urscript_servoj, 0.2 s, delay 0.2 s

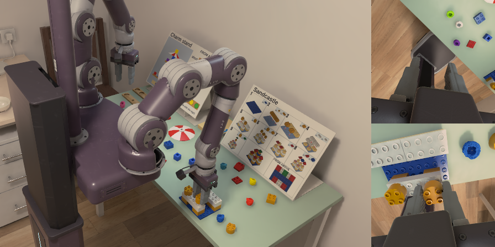R joints 1 45 31 118 -1 -14 0, 299 -192 78, -1 0 -100, 0 -100 0, 30. L joints 24 -2 14 137 0 30 11, 275 282 325, 1 0 -100, 57 -82 0, 41. Torso joints 813. Base. Camera -396 -916 1057, 53 64 -56, 80 -60 7
servoj([0.0187, 0.7878, 0.5452, 2.0658, -0.0126, -0.2499, -0.0076]) # right
rq_move(174) # right
servoj([0.4116, -0.0296, 0.2413, 2.3903, -0.0018, 0.5317, 0.1927]) # left
rq_move(143) # left
set_torso([0.813])
set_base([0.000, 0.000, 0.0000])

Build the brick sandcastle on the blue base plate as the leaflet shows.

servoj([0.0179, 0.8217, 0.5528, 2.0360, -0.0113, -0.2603, -0.0080]) # right
rq_move(254) # right
set_base([0.000, 0.000, 0.0005])
